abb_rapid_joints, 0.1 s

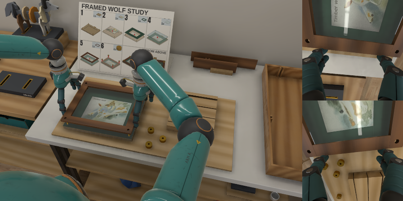R joints 89 29 -50 67 69 -100 53, 585 -63 862, -2 2 -100, 100 -5 -2, 120, tips 0 -69 145, 12 68 147, -12 68 147. L joints 119 57 -116 80 -63 61 -138, 576 231 858, 0 -3 -100, -99 -11 1, 120, tips 0 70 145, 12 -67 147, -12 -68 147. Torso joints 433. Base. Camera -58 -289 1636, 66 20 -73, 27 -96 -2
T_ROB_R: MoveAbsJ [89.4,29.3,-50.2,66.8,69.1,-99.6,53.0], vmax, fine, tool0;
T_ROB_R: g_MoveTo 119.8;
T_ROB_R: Set_thumb [0.0,-69.0,145.4];
T_ROB_R: Set_index [11.5,68.1,146.5];
T_ROB_R: Set_middle [-11.5,67.9,146.6];
T_ROB_L: MoveAbsJ [118.5,57.2,-115.8,80.2,-63.3,60.9,-137.9], vmax, fine, tool0;
T_ROB_L: g_MoveTo 120.2;
T_ROB_L: Set_thumb [0.0,69.6,145.3];
T_ROB_L: Set_index [11.5,-67.4,146.9];
T_ROB_L: Set_middle [-11.5,-67.9,146.8];
Set_torso [432.8];
Set_base [0.0,0.0,0.0];

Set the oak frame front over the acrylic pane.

T_ROB_R: MoveAbsJ [89.2,28.2,-50.3,65.6,69.2,-98.4,52.4], vmax, fine, tool0;
T_ROB_R: g_MoveTo 118.7;
T_ROB_R: Set_thumb [0.0,-68.9,145.0];
T_ROB_R: Set_index [11.5,65.2,147.5];
T_ROB_R: Set_middle [-11.5,68.1,146.1];
T_ROB_L: MoveAbsJ [118.0,56.2,-115.3,79.9,-62.8,60.4,-137.3], vmax, fine, tool0;
T_ROB_L: g_MoveTo 120.9;
T_ROB_L: Set_thumb [0.0,71.2,144.9];
T_ROB_L: Set_index [11.5,-66.5,146.8];
T_ROB_L: Set_middle [-11.5,-68.5,147.0];
Set_base [-0.2,-0.1,0.0];
